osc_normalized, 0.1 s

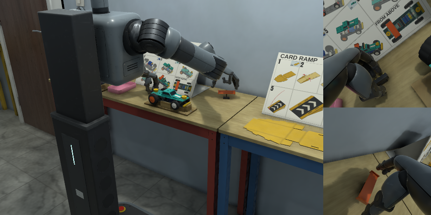R 657 -210 74, -1 1 -100, 50 -87 -1, 96, tips 17 -13 122, 29 106 123, 6 107 124, -13 40 67. L 505 158 24, 6 0 -100, -100 3 -6, 31, tips 17 -22 123, 26 -70 125, 6 -70 125, -13 -41 67. Base. Camera -785 -938 673, 71 57 -41, 61 -79 -4

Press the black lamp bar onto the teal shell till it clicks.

[0.000, 0.000, 0.000, 0.000, 0.000, 0.000, -1.00, 0.000, 0.000, 0.000, 0.000, 0.000, 0.000, 0.000, 0.000, 0.000, 0.000, 0.000, 0.000, 0.005, 0.001, -0.003, 0.000, 0.000, 0.000, 0.52, 0.000, -0.013, 0.000, -0.001, 0.011, 0.000, 0.000, 0.012, 0.000, 0.000, 0.000, 0.000, 0.000, 0.000, 0.000]
